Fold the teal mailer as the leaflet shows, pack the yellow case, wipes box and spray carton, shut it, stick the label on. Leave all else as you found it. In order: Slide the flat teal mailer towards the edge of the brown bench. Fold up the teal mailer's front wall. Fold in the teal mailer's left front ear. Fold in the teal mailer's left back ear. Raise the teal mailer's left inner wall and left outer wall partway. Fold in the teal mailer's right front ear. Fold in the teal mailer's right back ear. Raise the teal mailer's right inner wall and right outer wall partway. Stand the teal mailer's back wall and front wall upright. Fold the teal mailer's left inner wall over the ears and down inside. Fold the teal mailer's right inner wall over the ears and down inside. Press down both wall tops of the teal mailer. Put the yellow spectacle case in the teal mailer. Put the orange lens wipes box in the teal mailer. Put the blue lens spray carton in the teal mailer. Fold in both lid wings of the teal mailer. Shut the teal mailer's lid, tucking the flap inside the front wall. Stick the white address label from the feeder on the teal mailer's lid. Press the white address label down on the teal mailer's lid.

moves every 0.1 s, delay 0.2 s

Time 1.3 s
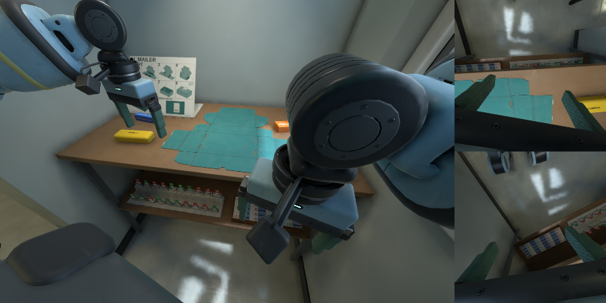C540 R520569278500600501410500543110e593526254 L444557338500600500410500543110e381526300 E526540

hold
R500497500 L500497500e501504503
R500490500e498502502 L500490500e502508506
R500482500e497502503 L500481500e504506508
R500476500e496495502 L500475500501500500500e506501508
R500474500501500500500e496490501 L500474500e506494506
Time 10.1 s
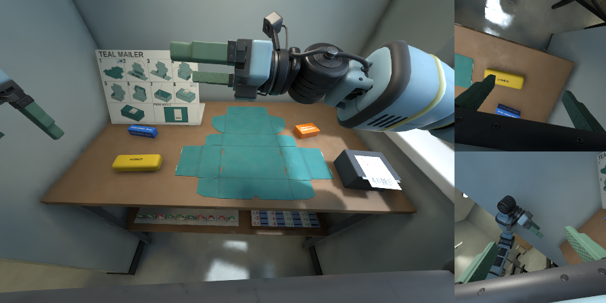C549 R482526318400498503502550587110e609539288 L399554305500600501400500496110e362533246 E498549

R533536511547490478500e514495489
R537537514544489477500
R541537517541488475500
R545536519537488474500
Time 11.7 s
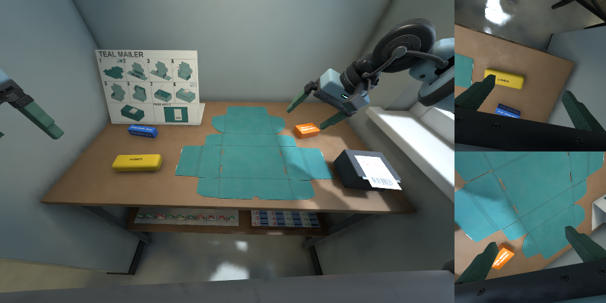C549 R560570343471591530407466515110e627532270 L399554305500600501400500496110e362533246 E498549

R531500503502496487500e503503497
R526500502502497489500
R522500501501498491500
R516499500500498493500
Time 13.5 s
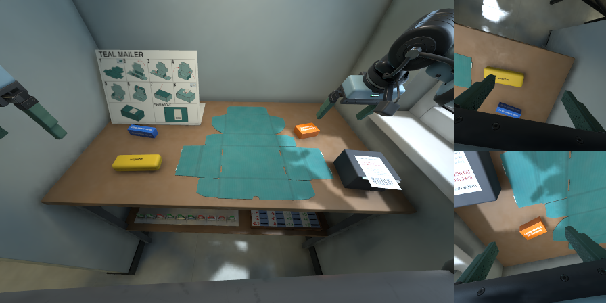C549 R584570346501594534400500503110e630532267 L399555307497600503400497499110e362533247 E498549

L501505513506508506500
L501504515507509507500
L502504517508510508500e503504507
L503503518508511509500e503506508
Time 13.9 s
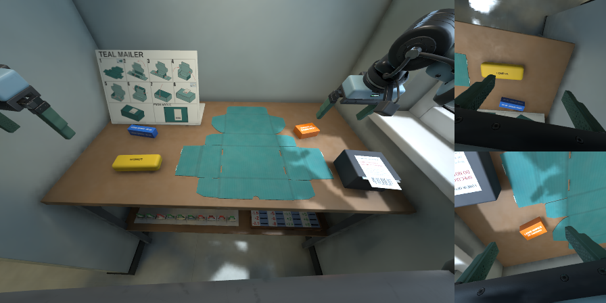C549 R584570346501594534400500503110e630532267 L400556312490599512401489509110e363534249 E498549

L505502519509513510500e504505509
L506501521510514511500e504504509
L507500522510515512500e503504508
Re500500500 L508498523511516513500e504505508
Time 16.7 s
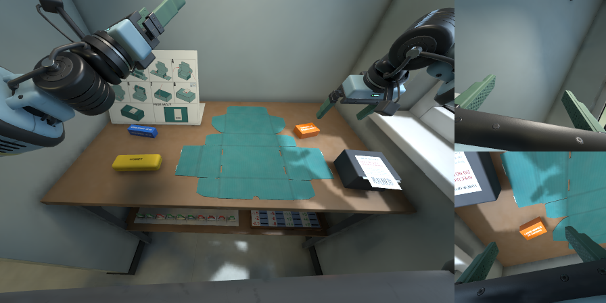C549 R584570346501594534400500503110e630532267 L470509351552464577578483440110e376542269 E498549

L543520481521515533500
L538526482520514533500
L532532484520513533500
L525536486519513533500
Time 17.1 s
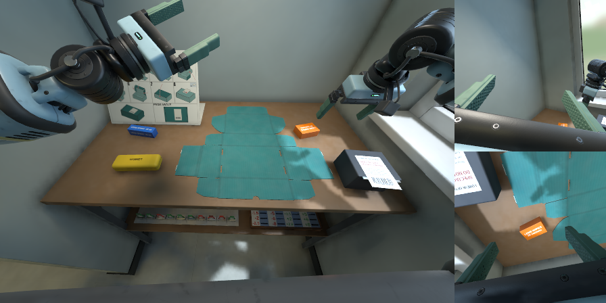C549 R584570346501594534400500503110e630532267 L488515345581477554559540430110e380540273 E498549

L519540488518513533500
L513541491518512532500
Re500499500 L506541495517512532500e511494508
L500541498515511531500e510495507
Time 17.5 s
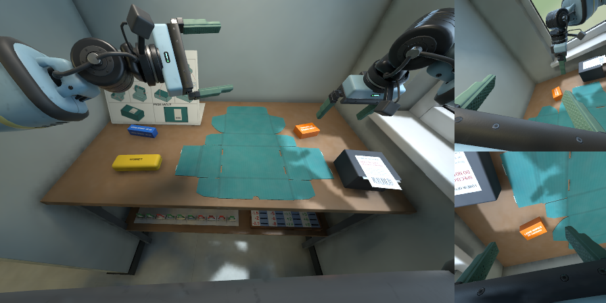C549 R584570346501594534400500503110e630532267 L500530339593508535516579441110e385537277 E498549

L494539501514510530500e510493506
L489537503513510530500e512492507
L485533505512509529500e511492506
L481532507510508528500e510494506
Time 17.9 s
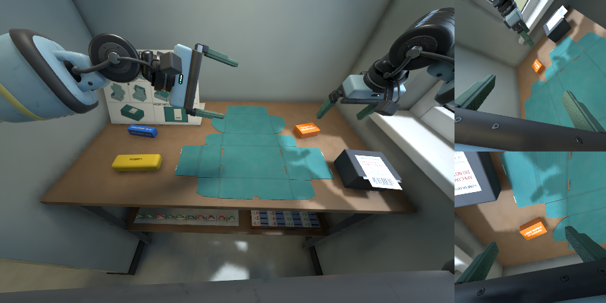C549 R584570346501594534400500503110e630532267 L501548338587543526468587462110e389534280 E498549

L479527508509508527500e510492505
L477522509509507525500e510492505
L476518508507506524500e508495504
L475515509506505523500e510495505
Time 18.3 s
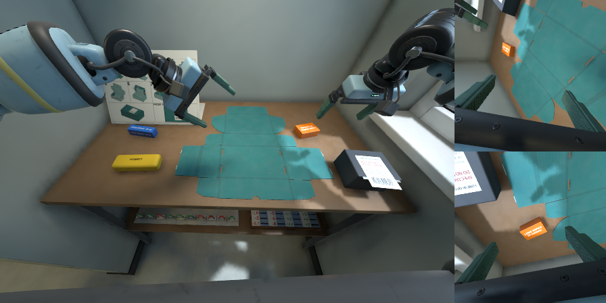C549 R584570346501594534400500503110e630532267 L494560340569568525435573480110e394531283 E498549

L476512509505505522500e509495504
L476510508505504520500e507495503
L477506508504503518500e506494502
L478504507503503517500e506495502
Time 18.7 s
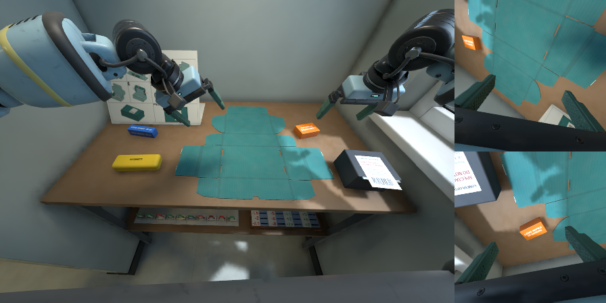C549 R584570346501594534400500503110e630532267 L483568344541587529410544495110e398529284 E498549

L480503506502502515500e507497503
L483500506502502513500e505498502
L484500505502501512500e505497502
L487499503501501510500e505497502
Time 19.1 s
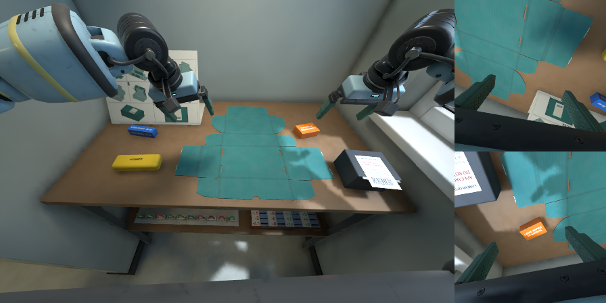C549 R584570346501594534400500503110e630532267 L473570347519593532402520501110e400527285 E498549

L489500502501501508500
L491500502501501507500
L494499502500500505500
L497499501500500503500
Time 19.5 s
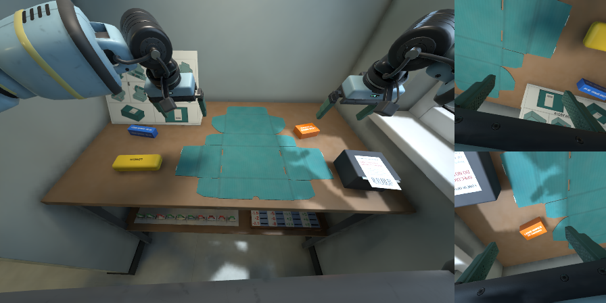C549 R584570346501594534400500503110e630532267 L468570349506594534400505503110e402526286 E498549

L498499501
hold
hold
hold
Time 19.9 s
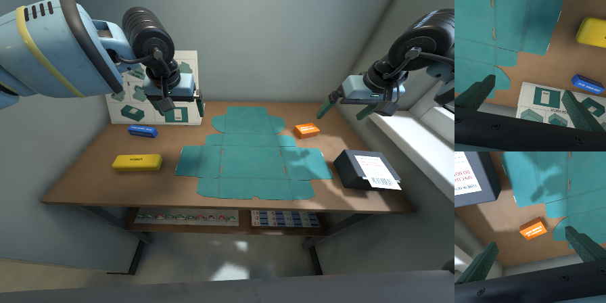C549 R584570346501594534400500503110e630532267 L466570350501594534400500503110e402525286 E498549

R500519509500500500460 L500519509500500500460
R499539518501500500460 L499539518500500500460
R499549523500500500460 L499550523500500500460
R499543522500499500460 L499544522500500499460
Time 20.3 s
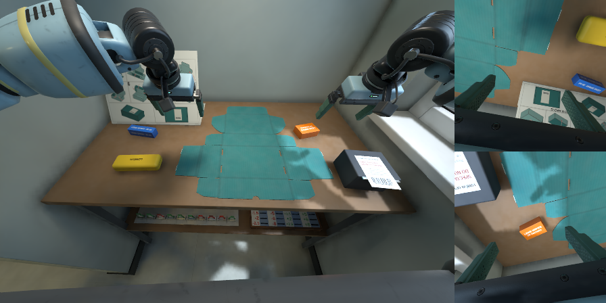C549 R584573347501594534400500503105e630533268 L466572351501594535400500503104e403527287 E498549

R499527513501499500460 L499527512500500499460
R499509504501500500460 L500509503501500500460
R500499499500500500468 L500499500501500500469
R500499499500500500500
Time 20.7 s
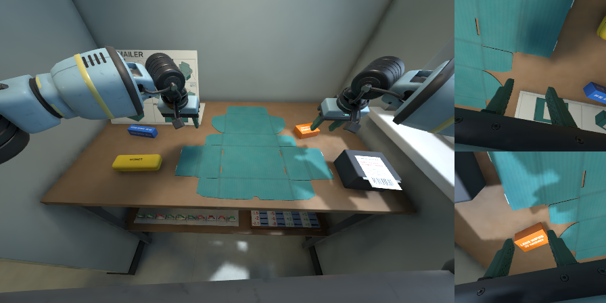C549 R583590355501594534400500502047e626539272 L465590359502594534400501503046e406536289 E498549

L500500500
hold
hold
R494522505 L501523504
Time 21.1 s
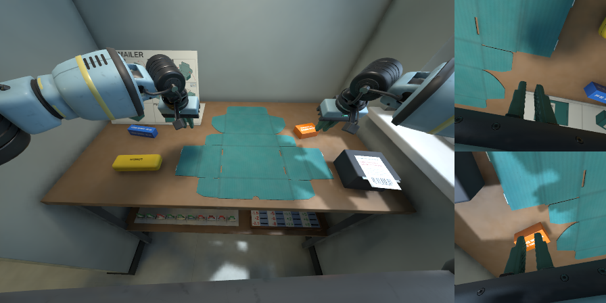C549 R583590355501594535400500503015e626539272 L465590359502594534400501503015e406536290 E498549

R488544511 L502545508
R486551512 L502552509
R489542510 L501541507500499501500
R495530504 L500528502
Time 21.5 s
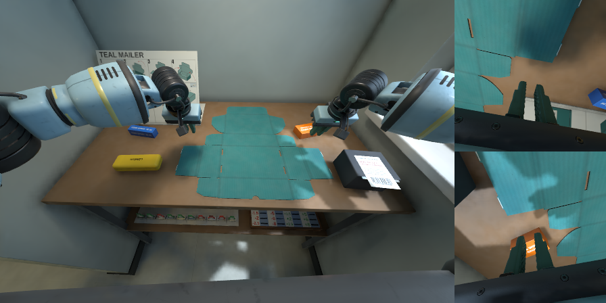C549 R580599358501594534400500503015e624543275 L466599361501594534400500503015e408541291 E498549

R499519501 L500518500
R500509500 L500510500
hold
R500501500
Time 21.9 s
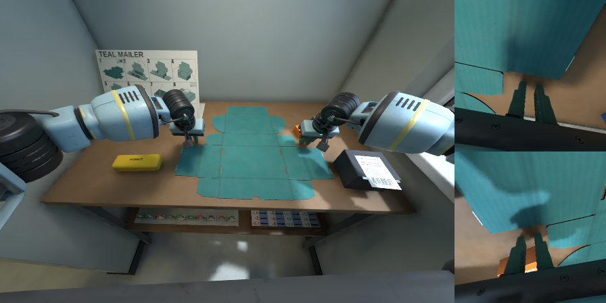C549 R578612360501594534400500503015e621549278 L466612363500594534400500502015e410548291 E498549

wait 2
R500503500 L500503500
R500505500 L500505500
R500506500
hold
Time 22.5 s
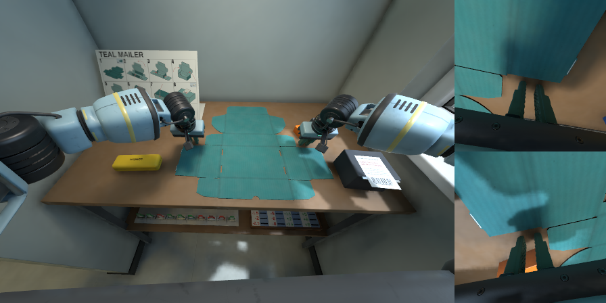C549 R578614360501594535400500503015e621549278 L466614363500594534400500502015e411549292 E498549

hold
R495504496 L499504496
R490503490 L498503491
R487503482499500500500e503496498 L496503485499501500500
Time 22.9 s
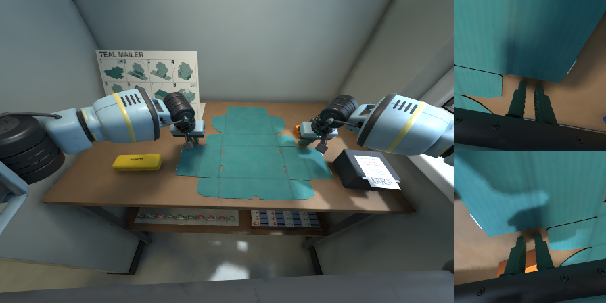C549 R578614361501594535400500503015e621549279 L466614363501594535400500502015e410549292 E498549

R488503475499501500500 L494503482499502500500
R491503471499502500500 L493503481499503500500
R493503470498503500500 L494503481499503501500
R495503471498503500500 L496503481498503501500
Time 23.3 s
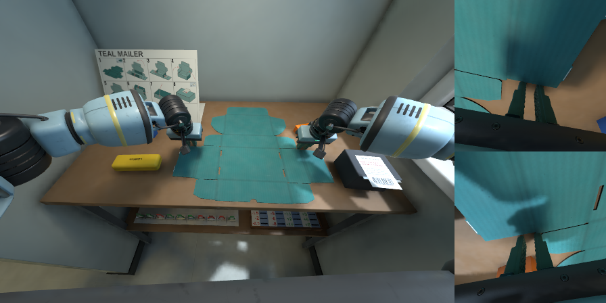C549 R573613353501593536400500504015e622547277 L464613358502594535400501504016e406548290 E498549

R496502471498502500500 L497503481498503500500
R497502472499502500500 L497503482498503500500
R496502475499502500500 L497503484499503501500
R497502481499502500500 L498503487499502501500
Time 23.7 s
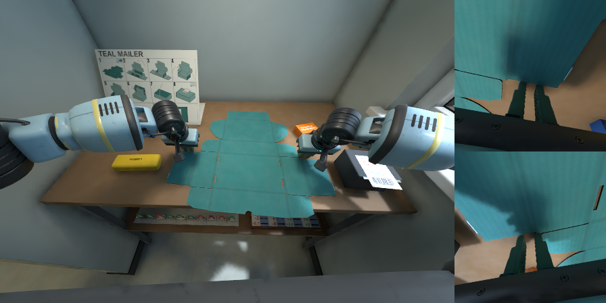C549 R571613342503594535400500508015e626547272 L463613351503594535400501508015e400547287 E498549

R498502486 L498503490
R499502492498501500500 L499503494499501500500
R500502496
hold
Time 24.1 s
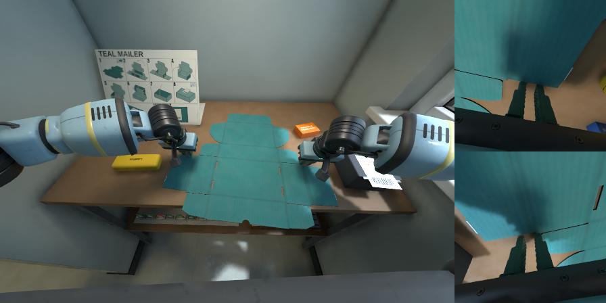C549 R570613335504593535401500511015e629548269 L462613347504594535400500510015e397547285 E498549

hold
R490486495497500500508 L504485491497494497505e498490499
R479472491494500500527 L510469482494487492517
R463475484491500501500 L516470472493478487500
R452492474488500502525e474495527 L520486460491471484513
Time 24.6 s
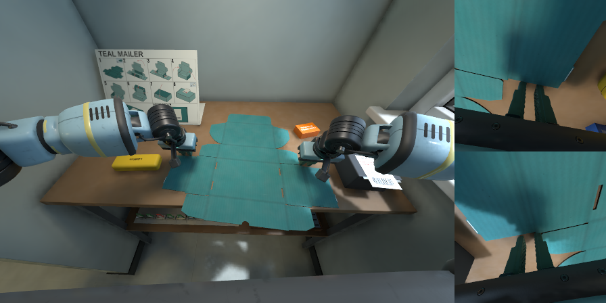C549 R569612333504594533401500511022e628547270 L462612345504594533400502507016e396546285 E498549

R446500471487500502500e470497529 L522493456490468482500
R446501470486501501524e466498530 L523493455490468481511
R446501469486501501500 L523493455490468480500
R450502471487500502500 L523494455490468480511
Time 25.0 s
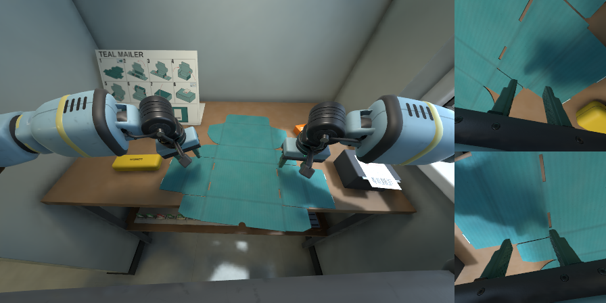C549 R550606324502598518401500511061e619544280 L471603330515596526408523468043e393545283 E498549

R469508482492500502500 L523492456490467481500e491508493
R490516494 L524493457489468481511e495508495
R500519500 L524493458489468481500e497514496
R501519500500500500500 L524498459491470482500e503520499
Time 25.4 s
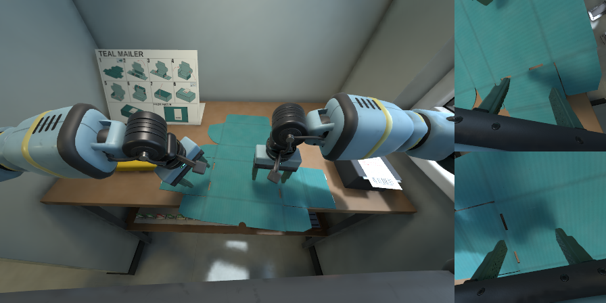C549 R531608313500600501401500512080e605546290 L480600310531592523443537427066e388549280 E498549

R500511501 L528514464501480487500
R500504500 L532529469510491492500
L525533483514497495500
L511531501515499497496
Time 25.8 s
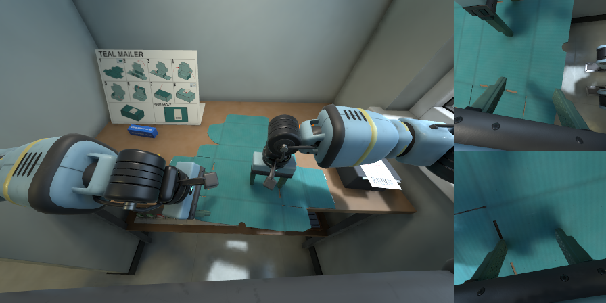C549 R531614313500600500401500512079e605549290 L491600293543585530485539409077e390557280 E498549

L503528516514500498500
L502524523514500498490
L502513519510500499500
L501501512504500500490e500498501
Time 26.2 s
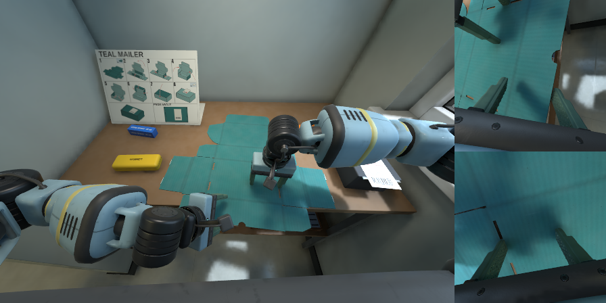C549 R531614313500600501401500512079e605549290 L498614292547575547490557418073e396573279 E498549

L500493505e500492504
L500489502500500500486e500492504
L500487500e500493503
L501486501500500500484e501492504
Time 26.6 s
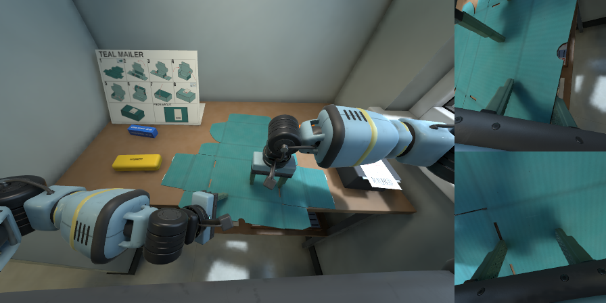C549 R531614313500600501401500512080e605549290 L498616296548570553491564424054e396574278 E498549

L501487502500500500500e501492504
L501487505501499500484e501492504
L501487507e500490505
L501491505499500500486e500493503
